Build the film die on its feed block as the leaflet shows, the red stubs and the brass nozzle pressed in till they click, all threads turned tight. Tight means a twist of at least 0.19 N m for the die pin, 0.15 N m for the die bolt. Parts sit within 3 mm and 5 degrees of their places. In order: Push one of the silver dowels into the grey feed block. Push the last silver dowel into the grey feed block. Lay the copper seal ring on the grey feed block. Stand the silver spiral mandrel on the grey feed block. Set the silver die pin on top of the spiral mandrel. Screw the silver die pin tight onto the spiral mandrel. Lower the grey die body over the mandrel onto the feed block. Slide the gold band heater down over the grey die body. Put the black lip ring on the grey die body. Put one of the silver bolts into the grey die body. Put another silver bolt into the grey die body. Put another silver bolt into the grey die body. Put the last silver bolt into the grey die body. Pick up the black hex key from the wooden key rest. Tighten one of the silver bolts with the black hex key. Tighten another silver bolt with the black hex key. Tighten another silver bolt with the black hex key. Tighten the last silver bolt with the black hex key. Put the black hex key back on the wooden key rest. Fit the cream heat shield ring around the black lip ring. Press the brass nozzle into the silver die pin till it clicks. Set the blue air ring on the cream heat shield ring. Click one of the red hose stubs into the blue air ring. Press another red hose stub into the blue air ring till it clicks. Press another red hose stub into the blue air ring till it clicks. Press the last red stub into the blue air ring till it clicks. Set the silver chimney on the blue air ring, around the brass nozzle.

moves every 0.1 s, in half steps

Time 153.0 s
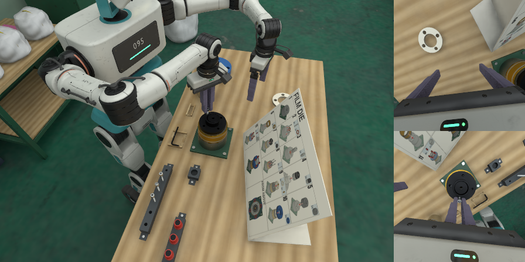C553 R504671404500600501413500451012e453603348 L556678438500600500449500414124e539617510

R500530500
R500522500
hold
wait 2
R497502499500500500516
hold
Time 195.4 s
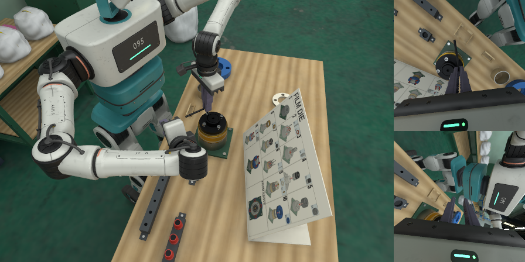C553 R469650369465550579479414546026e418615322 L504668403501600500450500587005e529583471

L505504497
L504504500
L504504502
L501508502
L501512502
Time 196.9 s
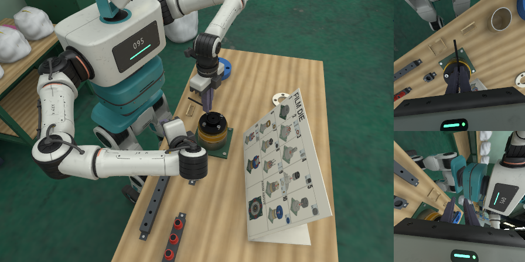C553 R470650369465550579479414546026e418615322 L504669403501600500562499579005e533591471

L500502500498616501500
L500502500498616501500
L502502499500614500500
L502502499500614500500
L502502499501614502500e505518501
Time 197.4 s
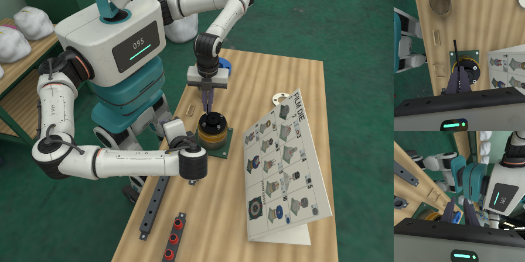C553 R470650369465550579479414546026e418615322 L505669403500600500597500474005e535597472

L501502497501614502500
L499502498500614500500
L499502498498614501500
L499502498499616503500e504516500
L499502498501616502500
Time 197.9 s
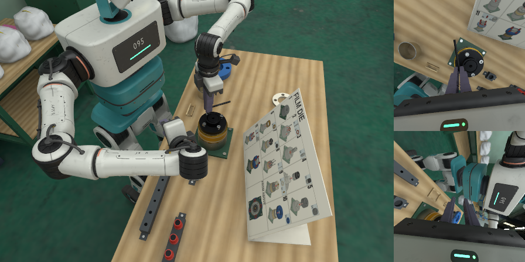C553 R470650369465550579479414546026e418615322 L505669403500600500524500403005e536601471

L499502498500614500500
L499502498500614500500
L499502498501614502500
L499502498501614502500e502510499
L497502499500614500500
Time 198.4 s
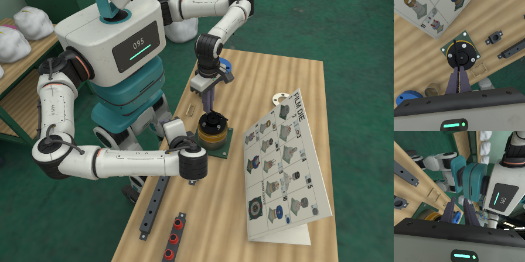C553 R470650369465550579479413546026e418615322 L505669403500600501434500425005e537605470

L498502501500614500500
L498502501501614502500
L498502501501612502500
L498500501500604500500
L500498500500562500500
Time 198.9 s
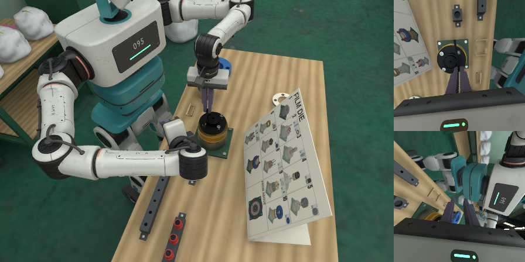C553 R470650369465550579479413546026e418615322 L505669403500600500403500524005e537609470

L500494500500516500500
L500490500500494500500
L500488500500484500500e497484499
L500492500500446500500
L500496500500406500500
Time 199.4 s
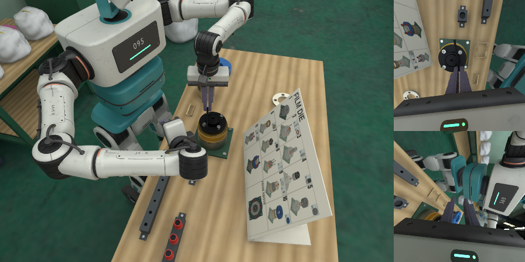C553 R470650369465550579479413546026e418615322 L505667403500600500400500497005e537607470

L501500502500388500500
L503500501500386500500
L501500502500384500500e499484505
L500500500498384501500
L500500500498384501500
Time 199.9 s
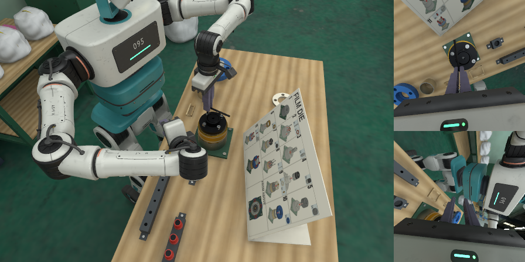C553 R470650369465550579479413546026e418615322 L505667403500600500455500411005e537603471

L500500500500384500500
L501500502500384500500e497482502
L499500503500384500500
L498498501498384501500
L500500500500384500500e496480505
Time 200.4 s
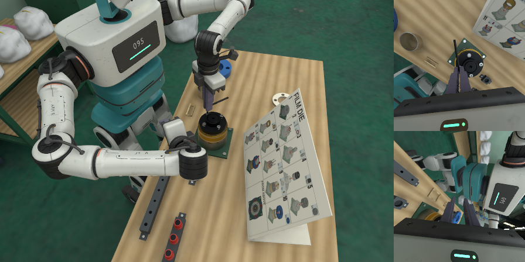C553 R470650369465550579479414546026e418615322 L505667403500600500559500419005e536600472

L500500500500384500500
L498500501500384500500
L498500501500384500500
L500500500500384500500e492474502
L499500498500384500500
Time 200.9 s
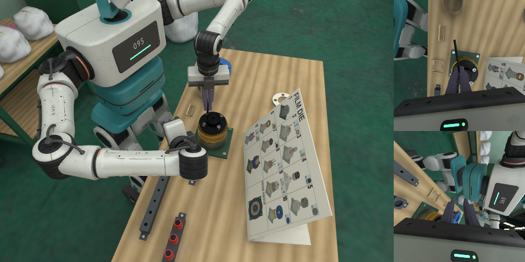C553 R470650369465550579479413546026e418615322 L505667403500600500600500504005e534594472

L497498499500386500500
L499498498500386500500
L500500500500384500500
L499500498500384500500e487472498
L500500500500384500500
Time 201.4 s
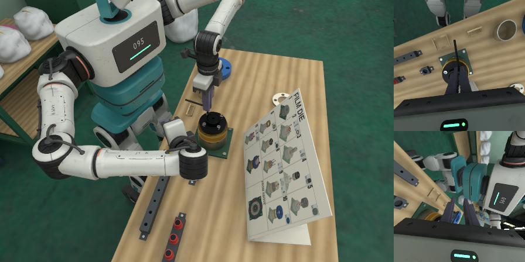C553 R470650369465550579479413546026e418615322 L504667403500600500534500594005e532588472

L500500500500384500500
L500500500500392500500
L500500500500432500500
L499502498
L500506500
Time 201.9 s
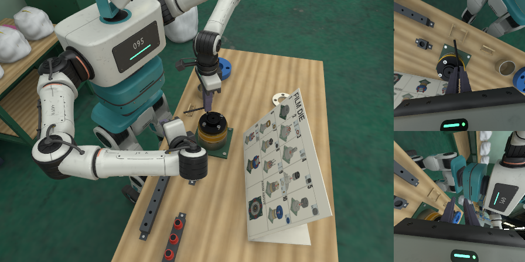C553 R470650369465550579479413546026e418615322 L504667403500600500472500596005e529583472

L500508500500500500500
L500508500
L500508500
L500506500
hold
hold
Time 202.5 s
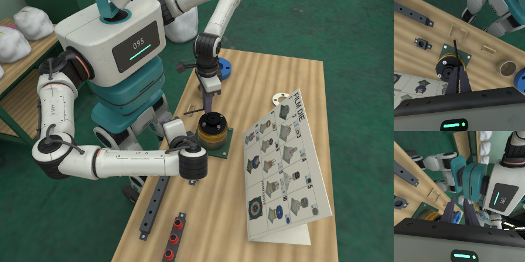C553 R470650369465550579479414546026e418615322 L504669403500600500472500596005e530584472

L500502500500548500500
L500502500500598500500
L500502500500616500500e510520501
L500502500500618500500
L500502500500620500500
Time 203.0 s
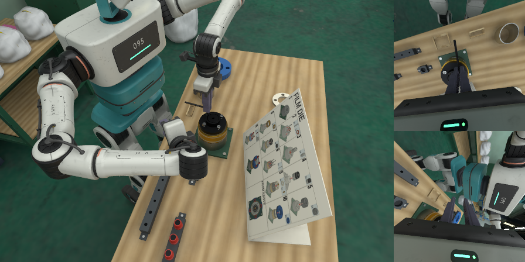C553 R470650369465550579479414546026e418615322 L504669403501600500548500588005e532588472

L500502500500620500500
L500502500498618501500
L500502500499618503500
L500502500501618502500
L500502500500618500500e506520499
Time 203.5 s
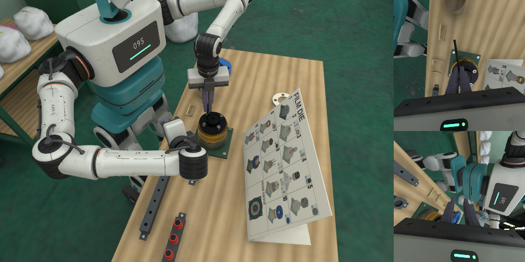C553 R470650369465550579479414546026e418615322 L505669403500600500600500497005e535595472

L500502500500618500500
L499502498500620500500
L499502498501618502500e504516500
L499502498501618502500
L499502498501618502500
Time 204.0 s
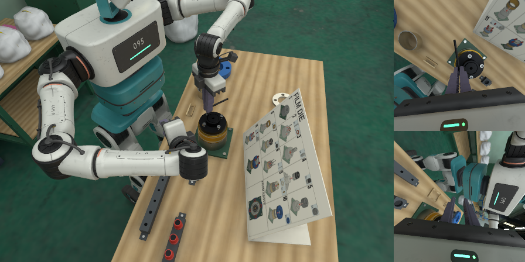C553 R470650369465550579479413546026e418615322 L505669403500600500542500409005e536600471

L499502498501618502500
L497502499499618503500
L497502499498618501500e503512501
L497502499500618500500
L497502499500616500500
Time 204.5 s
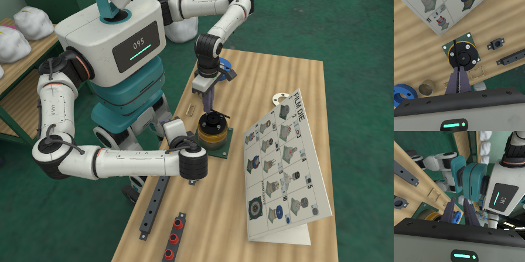C553 R470650369465550579479414546026e418615322 L505669403500600500438500422005e537604471

L497502499501616502500
L498502501501618502500
L498502501500618500500e501510497
L498502501500610500500
L498498501500564500500
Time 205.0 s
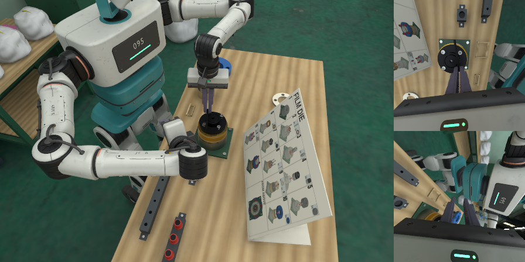C553 R469650369465550579479414546026e418615322 L505669403500600500402500518005e537608470

L500494500
L500490500500496500500
L500486500500482500500
L500492500500444500500
L500498500500406500500
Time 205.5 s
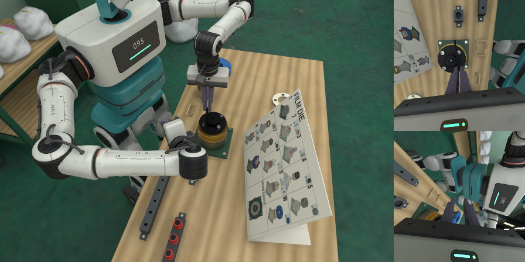C553 R470650369465550579479413546026e418615322 L505667403500600500400500507005e537607470

L501500502500388500500e498482504
L501500502500386500500
L501498502501384502500
L500500500501384502500
L502500499500384500500
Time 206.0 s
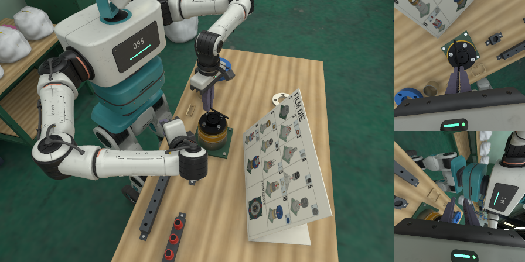C553 R470650369465550579479413546026e418615322 L505667403500600501437500422005e536603471

L500500500499384498500e498478508
L499500503500384500500
L499500503500384500500
L500500500498384501500
L500500500500384500500
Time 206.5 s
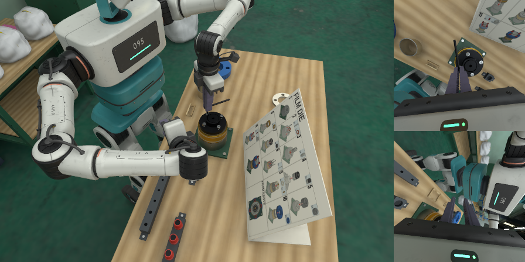C553 R470650369465550579479413546026e418615322 L505667403500600500550500413005e536598472

L498500501500384500500e494478501
L497500499500386500500
L498498501500386500500
L500500500500384500500e491476501
L500500500500384500500
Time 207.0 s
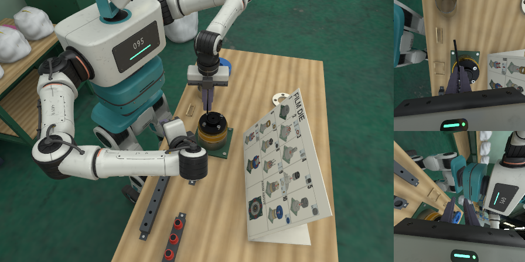C553 R470650369465550579479413546026e418615322 L505667403500600500600500503005e534593472

L499500498500384500500
L499500498500384500500
L499498498500384500500e487470498
L500500500502384499500
L500500500502384499500
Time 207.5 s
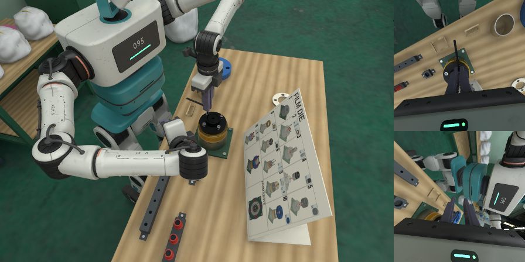C553 R470650369465550579479414546026e418615322 L504667403500600500543500590005e531586472

L500500500500384500500
L500500500500392500500
L500500500500432500500
L499502498
L500506500
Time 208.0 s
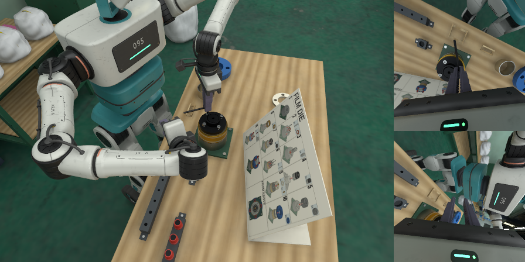C553 R470650369465550579479413546026e418615322 L504667403500600500472500596005e528581471

L500508500500500500500
L500508500
L500508500
L500506500
hold
hold
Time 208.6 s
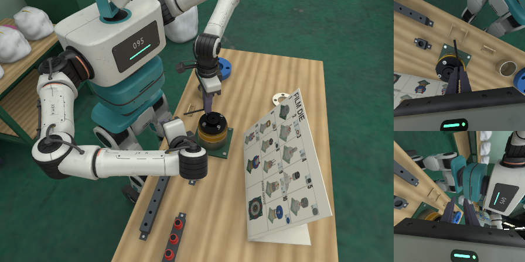C553 R470650369465550579479414546026e418615322 L504669403500600500471500596005e529582471

L500502500500550500500
L500502500500598500500e511520503
L500502500500616500500
L500502500500618500500
L500502500500620500500
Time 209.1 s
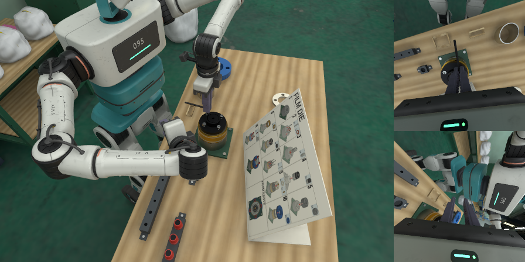C553 R470650369465550579479414546026e418615322 L504669403501600500538500592005e531587471

L500502500498618501500
L500502500499618503500e510522506
L500502500501618502500
L500502500500618500500
L500502500500618500500
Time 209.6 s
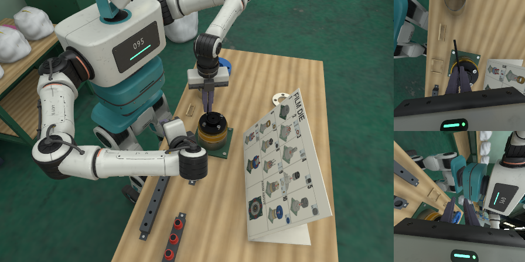C553 R470650369465550579479414546026e418615322 L505669403500600500600500496005e534594472

L499502498498618501500
L499502498501618502500e507520500
L499502498501618502500
L499502498500618500500
L499502498498618501500
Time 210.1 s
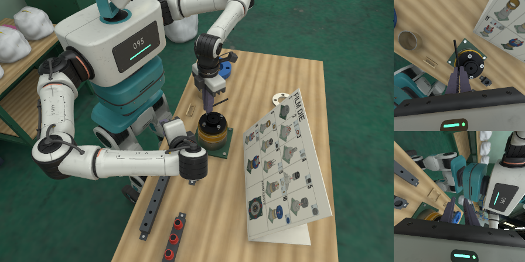C553 R470650369465550579479414546026e418615322 L505669403500600500552500414005e536599472

L499502498501618502500e503514498
L499502498501618502500
L497502499500616500500
L497502499500616500500
L497502499501618502500
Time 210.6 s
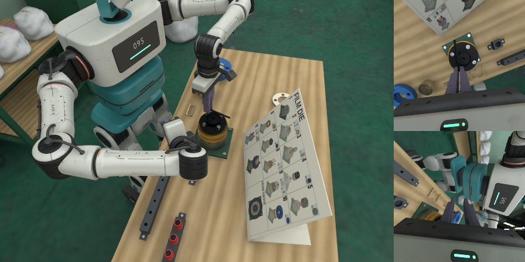C553 R470650369465550579479413546026e418615322 L505669403500600500447500415005e537604471

L497502499501618502500e502512499
L498502501500618500500
L498502501500618500500
L498502501500608500500
L498498501500564500500
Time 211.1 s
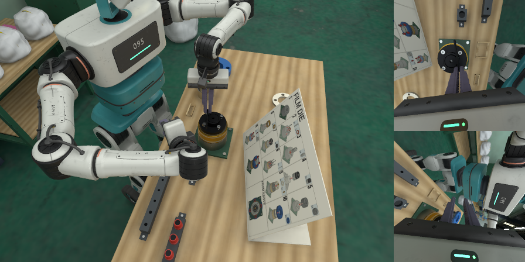C553 R470650369465550579479413546026e418615322 L505670403500600500402500517005e537607470

L500494500500518500500
L500490500500496500500
L500488500500484500500
L500492500500446500500e498486501
L502496499500406500500e498480504
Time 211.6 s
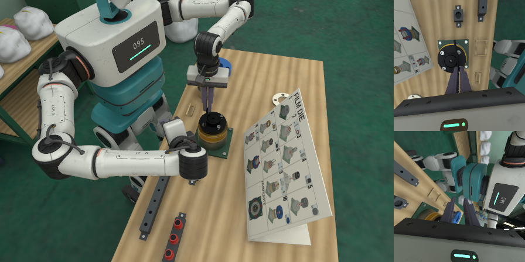C553 R470650369465550579479414546026e418615322 L505668403500600500401500516005e537606470

L501500502500388500500
L501500502501384502500
L500500500501384502500
L500500500500384500500
L501500502500384500500e498478508
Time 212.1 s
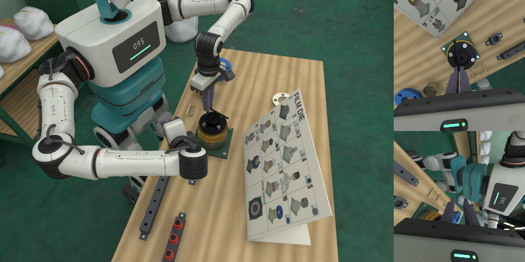C553 R470650369465550579479413546026e418615322 L505668403500600501446500416005e536602471

L501500502500384500500
L501500502500384500500
L498500501500384500500
L498498501500384500500
L498498501499384498500e495480503
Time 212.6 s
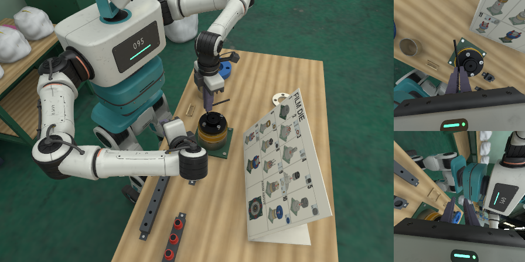C553 R470650369465550579479413546026e418615322 L505667403499600500550501413005e535598472

L500500500499386498500
L500500500500386500500e492476502
L500500500500384500500
L499500498500384500500
L497500499500384500500
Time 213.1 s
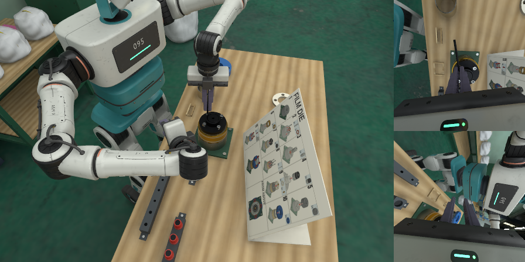C553 R470650369465550579479413546026e418615322 L505668403500600500600500503005e533592472

L498500501500384500500e489472502
L499498498500384500500
L499500498500384500500
L500500500500384500500
L500500500500384500500
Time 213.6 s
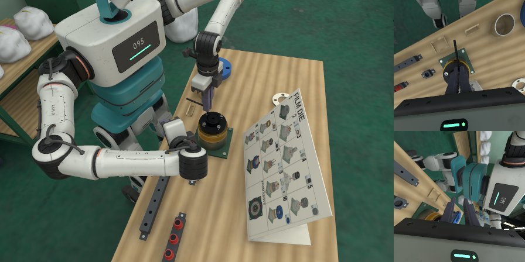C553 R470650369465550579479413546026e418615322 L504668403500600500543500590005e530585472

L500500500500384500500e482468497
L499500498500392500500
L499500498500432500500
L500502500
L503506501
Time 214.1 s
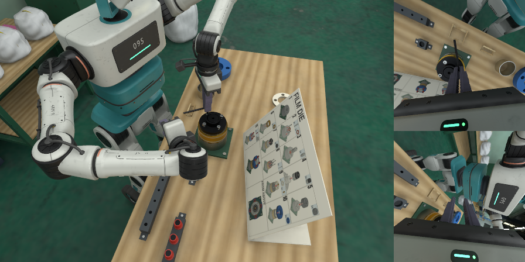C553 R470650369465550579479413546026e418615322 L504668403500600500471500596005e527579471

L502508499
L500508500
L500508500
L500506500
hold
hold
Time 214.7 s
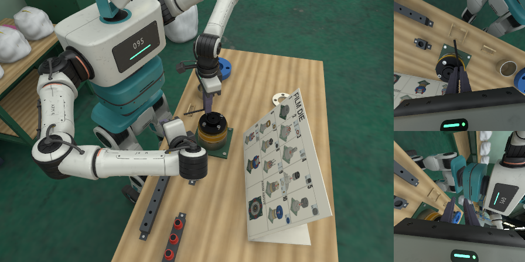C553 R469650369465550579479414546026e418615322 L504670403500600500472500596005e528580471

L500502500500548500500
L500502500500598500500
L501502502500616500500
L500502500500618500500
L500502500500618500500e513526502
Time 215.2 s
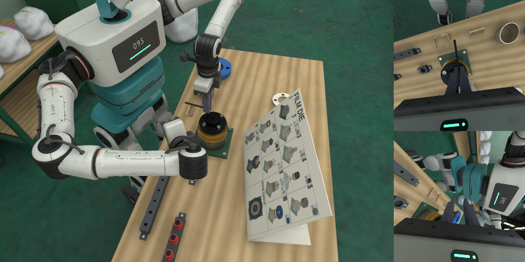C553 R470650369465550579479414546026e418615322 L504670403500600500548500588005e531586471

L500502500500618500500
L500502500498618501500
L500502500498618501500e510524501
L500502500500618500500
L500502500500618500500
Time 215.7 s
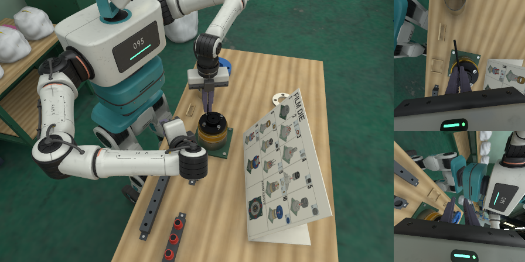C553 R470650369465550579479414546026e418615322 L505670403500600500600500508005e534592472

L500502500501618502500
L500502500501618502500e506520499
L499502498500618500500
L499502498500618500500
L499502498501618502500
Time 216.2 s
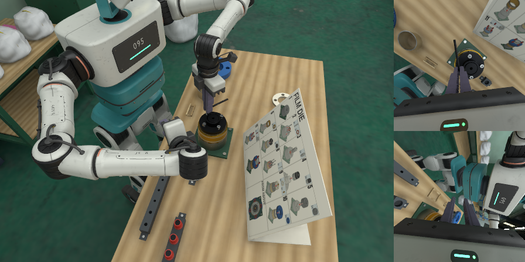C553 R470650369465550579479414546026e418615322 L505670403501600500542500409005e535598472

L499502498501616502500e504516500
L499502498499616503500
L499502498500618500500
L497502499500618500500
L497502499500618500500e503510501
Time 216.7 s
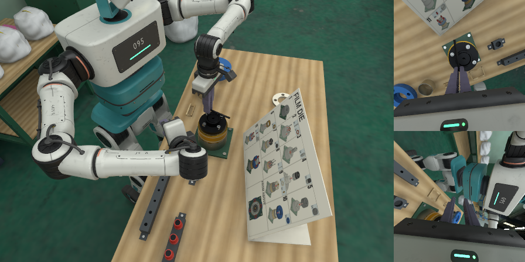C553 R470650369465550579479414546026e418615322 L505670403500600500438500421005e536603471

L498502501501618502500
L498502501501618502500
L498502501500618500500
L498502501500608500500
L498498501500564500500
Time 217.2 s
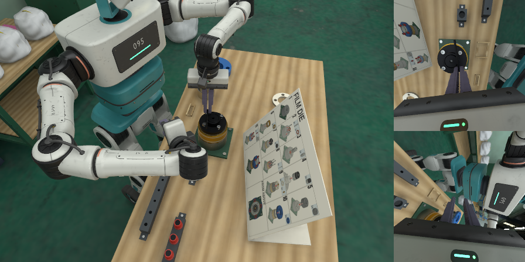C553 R470650369465550579479414546026e418615322 L505670403500600500400500508005e537607471

L500494500502518499500
L500490500500496500500
L500488500500482500500
L501492502500446500500e498482504
L503496501500406500500
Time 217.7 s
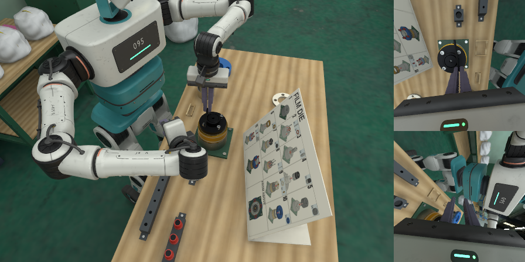C553 R470650369465550579479414546026e418615322 L505668403500600500400500507005e537605470

L500498500500388500500
L500500500500384500500
L500500500500384500500
L500500500498384501500e498484504
L500500500498384501500
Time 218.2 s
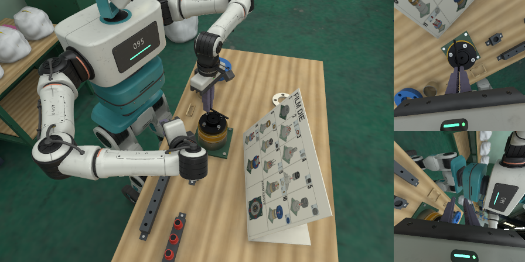C553 R470650369465550579479413546026e418615322 L505668403500600500447500416005e536601471

L501500502500384500500
L501500502500384500500e496480505
L498500501500384500500
L498500501498384501500
L498500501500386500500e494476506
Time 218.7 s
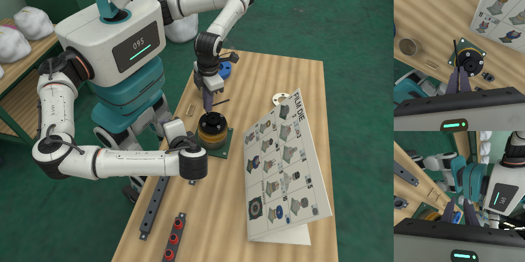C553 R469650369465550579479413546026e418615322 L505668403500600500550500413005e535596472

L501500502500386500500
L500500500500384500500
L498500501500384500500
L498498501500384500500
L499500498500384500500e488472500
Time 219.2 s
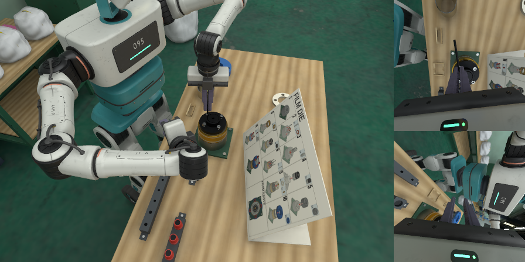C553 R470650369465550579479413546026e418615322 L505668403500600500600500504005e533591472

L499500498500384500500
L499500498500384500500
L499500498500384500500
L500498500500384500500
L500498500500384500500e482468497
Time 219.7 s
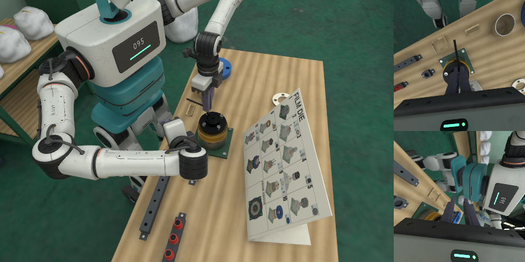C553 R470650369465550579479413546026e418615322 L504668403500600500553500585005e530584472

L500500500502384499500
L499500498500392500500
L499502498500434500500
L500504500500476500500
L500506500
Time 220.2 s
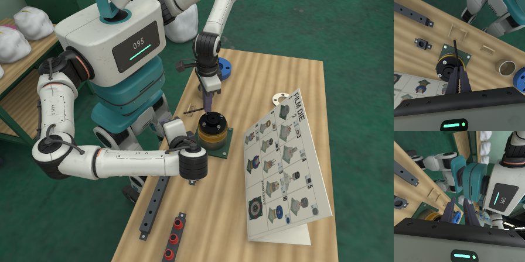C553 R470650369465550579479414546026e418615322 L504668403500600500472500596005e526578471

L500506500
L500508500
L500508500
L500506500
hold
hold
